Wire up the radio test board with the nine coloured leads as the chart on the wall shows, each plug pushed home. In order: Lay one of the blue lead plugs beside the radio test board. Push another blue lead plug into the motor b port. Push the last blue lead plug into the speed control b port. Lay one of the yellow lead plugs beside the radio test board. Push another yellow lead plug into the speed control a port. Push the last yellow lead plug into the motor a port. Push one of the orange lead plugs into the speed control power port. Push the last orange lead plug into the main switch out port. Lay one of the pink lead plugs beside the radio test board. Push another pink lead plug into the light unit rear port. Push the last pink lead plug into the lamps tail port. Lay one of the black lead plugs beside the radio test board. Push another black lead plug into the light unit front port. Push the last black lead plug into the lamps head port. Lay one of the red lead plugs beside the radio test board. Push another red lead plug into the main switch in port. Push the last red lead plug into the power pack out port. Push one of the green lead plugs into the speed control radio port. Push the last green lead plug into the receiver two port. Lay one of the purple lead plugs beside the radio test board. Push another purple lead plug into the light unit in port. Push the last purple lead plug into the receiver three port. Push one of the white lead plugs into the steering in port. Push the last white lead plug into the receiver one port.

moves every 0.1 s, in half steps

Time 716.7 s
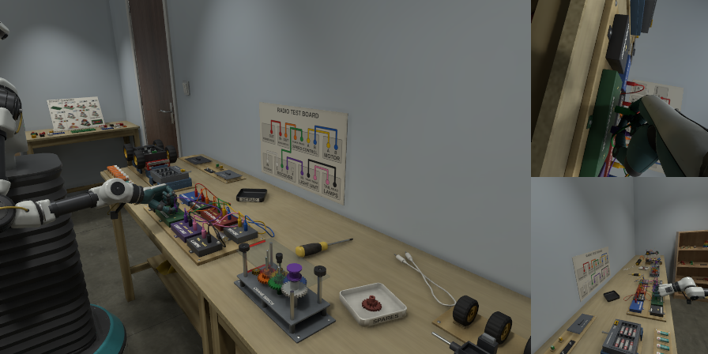C518 R419625535584554493514493599000t516539606i518559610m507546562r490543556l478541551e311597469

R492502493
R492508493
hold
R494508492
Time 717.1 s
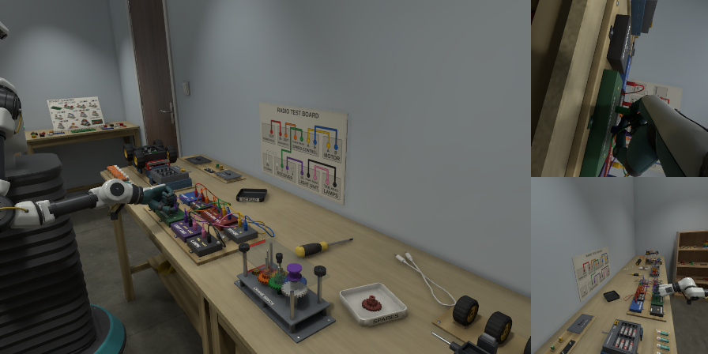C518 R419625535584553493513492599000t515539606i518560610m507546562r490543556l478541551e310597469

hold
hold
R494506492t506520485i506474481m500499501r499500501l500500501
R494504492t504510495i503484490m499499505r500498503l501498502
Rt503497500i501498496m499498508r500499505l501498505
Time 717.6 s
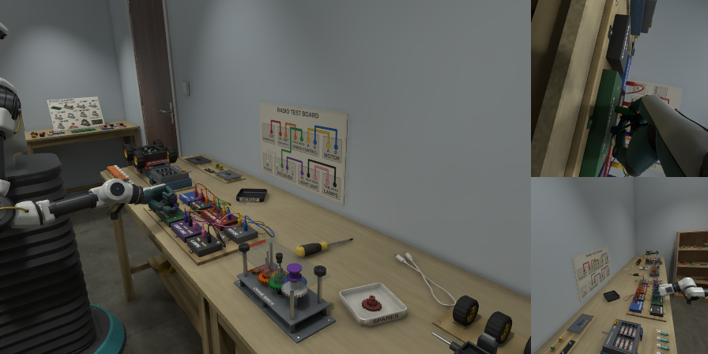C518 R419625535584553493514492599000t516539606i519560610m506544566r490542558l478540552e311597469

Rt502491501i499504498m500500506r500499505l501498507
Rt501490501m500500508r500499504
Ri499501498m500500507r500500502
Rt500498500m500500506r500500502l500500502
